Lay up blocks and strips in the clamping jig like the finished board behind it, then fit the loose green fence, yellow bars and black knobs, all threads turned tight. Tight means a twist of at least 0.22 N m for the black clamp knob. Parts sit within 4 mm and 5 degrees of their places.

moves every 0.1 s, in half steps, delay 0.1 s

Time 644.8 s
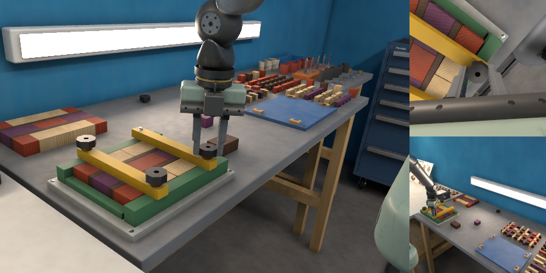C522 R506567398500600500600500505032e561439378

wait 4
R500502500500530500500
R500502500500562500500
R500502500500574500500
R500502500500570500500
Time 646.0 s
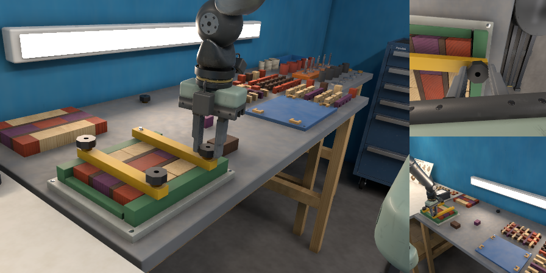C522 R506567398499600500588501453032e560440373

R500500500500504500512
hold
hold
hold
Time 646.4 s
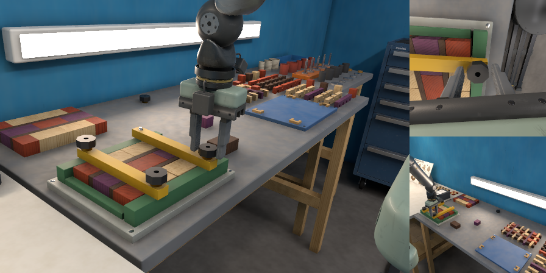C522 R506567398499600500587501451044e560440373

R500498500
R500486500
R499472502500498500500
R493466519501492503500
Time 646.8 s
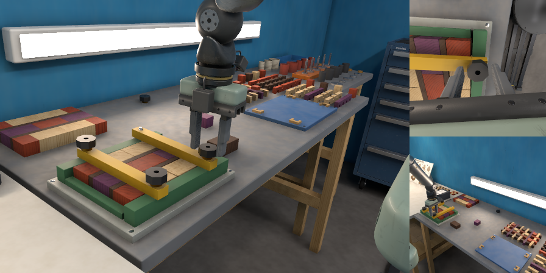C522 R506565398499600500587501451044e561440372

R484468541504486506500
R474482565505478507500
R468494583506470510503
R464500591507466512500
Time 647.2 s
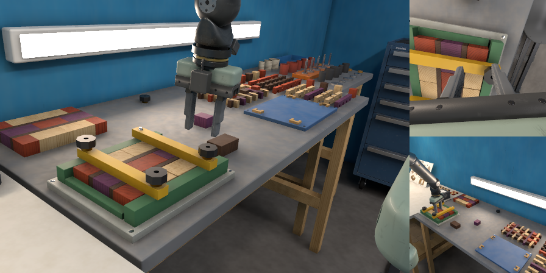C522 R502559409495600503593506464044e563438376

R464500591509466513500
R465500590512468512500
R464500591513468511500
R464500591513466511500
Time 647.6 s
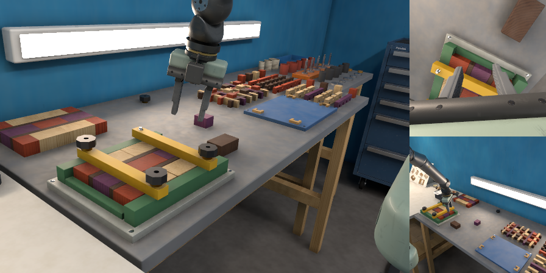C522 R495559427485599507598516486047e560441387

R465498590513468511500
R465498590514468512500
R464498591514468512500
R464498591515468510500
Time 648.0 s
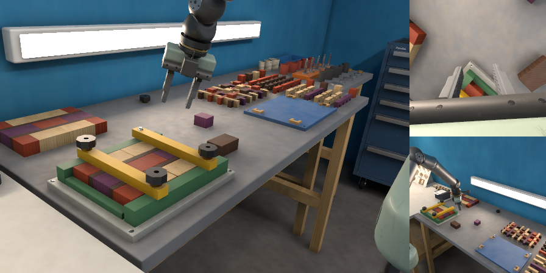C522 R486559450474596512596524516047e558445400

R465498590518468509500
R463500589518470509500
R465498590518470509500
R465498590518470509500
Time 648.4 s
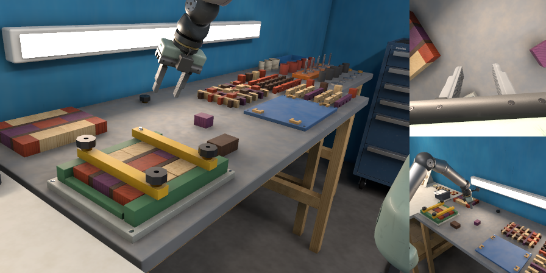C522 R477559470464592517587526542047e557452413

R465498590520470510500
R464498591521470508500
R465498590522472506500
R465498590523472507500
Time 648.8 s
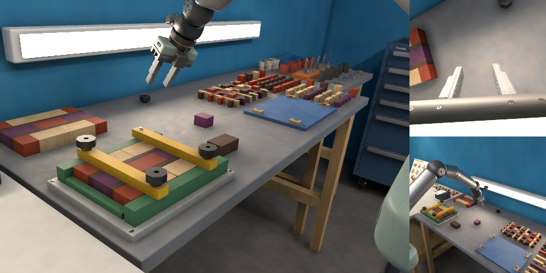C522 R470558490455587521573522565047e558461428

R465498590523472507500
R465498590523474507500
R463498589523474507500
R462500591524474505500
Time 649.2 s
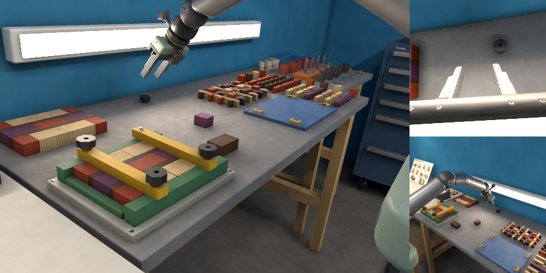C522 R463558508447581525559514580047e558475440

R467508586524474505500
R477530560518482504500
R486552533512492504500
R489562513505496503500
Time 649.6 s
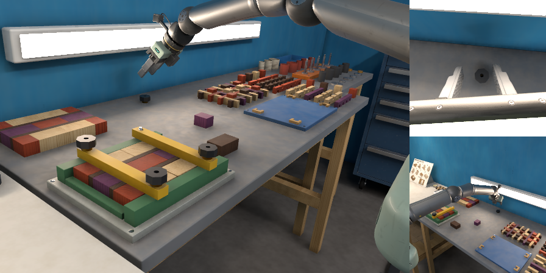C522 R456562526440575527543501590047e556498449

R496560503
R500544500
R498524499
hold
